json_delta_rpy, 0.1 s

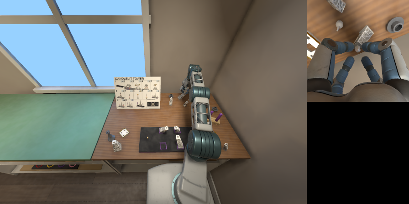R 805 -152 121, 21 -3 -98, 94 30 19, 32, tips 0 -26 158, 25 0 157, 0 25 158, -25 0 157. Base. Head 0 45. Camera 21 163 753, 71 0 -71, 0 -100 0

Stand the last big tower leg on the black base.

{"arm": {"position": {"x": 0.2, "y": 0.1, "z": -4.8}}}
